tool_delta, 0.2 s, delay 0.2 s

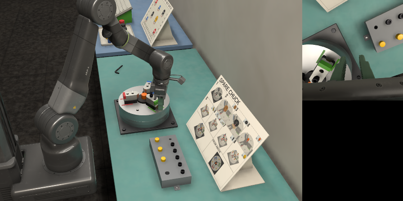R 41 883 1188, 0 100 0, -14 0 -99, 28. Base. Camera 1051, 0 59 81, 100 0 0

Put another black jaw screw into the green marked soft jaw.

R553594524499501502500 B500500500
